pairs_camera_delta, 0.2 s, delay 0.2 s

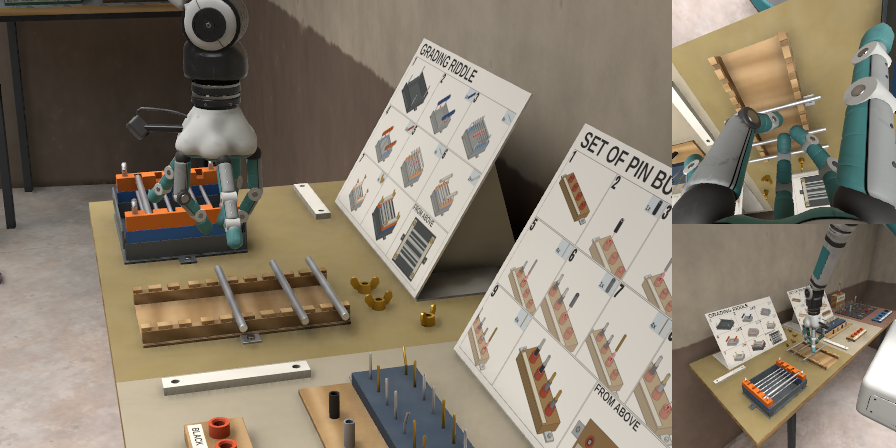R -149 -4 1413, -2 95 31, 83 -15 53, 15, tips 0 -15 146, 108 -35 133, 9 13 147, -9 13 146, -113 -37 129. Base. Camera 578, -1 -94 -33

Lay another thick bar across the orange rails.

position x=+17 y=+27 z=-24 rotation rx=+1.1 ry=+18.4 rz=+3.9 grip=+1 index index_x=+4 index_y=-1 index_z=-4 middle middle_x=+0 middle_y=+1 middle_z=-1 ring ring_x=-1 ring_y=+1 ring_z=+0 little little_x=+0 little_y=+0 little_z=+0 | base forward=+0 left=+0 turn_left=+0.0
